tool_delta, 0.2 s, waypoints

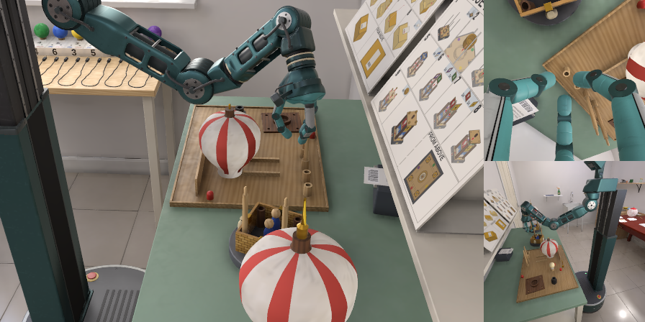R 131 606 1050, -1 100 2, -35 -2 94, 25, tips 0 -21 152, 18 10 153, -18 11 152. Base. Camera 838, 0 54 84, 100 -1 0

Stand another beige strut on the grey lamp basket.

R457534502501499500501t500500500i500500500m500500500 B500500500
